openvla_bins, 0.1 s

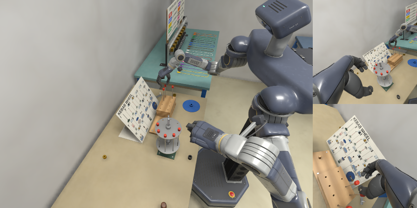R 58 -152 1242, 4 71 71, -98 17 -12, 27, tips 15 27 124, 24 68 125, 6 69 125, -10 40 65, -21 39 59. L 165 114 607, 6 35 94, 77 58 -26, 50, tips 14 -14 124, 24 -79 126, 6 -80 125, -10 -40 66, -21 -39 60. Base. Camera 1753, -4 -71 -71

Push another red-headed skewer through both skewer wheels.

128 135 134 128 128 128 73 128 126 128 128 129 128 128 128 128 129 128 128 128 128 128 128 128 128 128 128 128 133 128 128 128 128 128 128 128 128 128 128 128 128 128 128 128 128 128 128
